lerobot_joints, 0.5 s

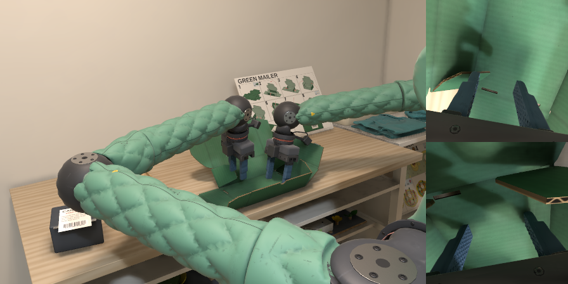R joints 103 45 -104 107 -77 73 -31, 753 -146 16, 0 21 -98, -100 0 0, 70. L joints 96 29 -89 102 88 -84 -17, 782 -18 67, 17 -10 -98, -98 -1 -17, 46. Torso joints 465. Base. Camera -189 614 566, 82 -46 -33, -51 -86 -5
{"right_j1.pos": 103.3, "right_j2.pos": 45.4, "right_j3.pos": -103.6, "right_j4.pos": 107.3, "right_j5.pos": -76.6, "right_j6.pos": 72.8, "right_j7.pos": -30.8, "right_grip.pos": 63, "left_j1.pos": 96.5, "left_j2.pos": 28.9, "left_j3.pos": -89.2, "left_j4.pos": 102.0, "left_j5.pos": 88.0, "left_j6.pos": -83.9, "left_j7.pos": -16.5, "left_grip.pos": 42, "t1.pos": 465.0, "forward.pos": 0.0, "left.pos": 0.0, "turn_left.pos": 0.0}

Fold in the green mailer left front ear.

{"right_j1.pos": 102.8, "right_j2.pos": 45.3, "right_j3.pos": -104.0, "right_j4.pos": 107.3, "right_j5.pos": -77.1, "right_j6.pos": 72.3, "right_j7.pos": -30.9, "right_grip.pos": 63, "left_j1.pos": 99.8, "left_j2.pos": 35.1, "left_j3.pos": -89.2, "left_j4.pos": 114.9, "left_j5.pos": 88.1, "left_j6.pos": -86.9, "left_j7.pos": -10.0, "left_grip.pos": 0, "t1.pos": 463.8, "forward.pos": 0.0, "left.pos": 0.0, "turn_left.pos": 0.0}
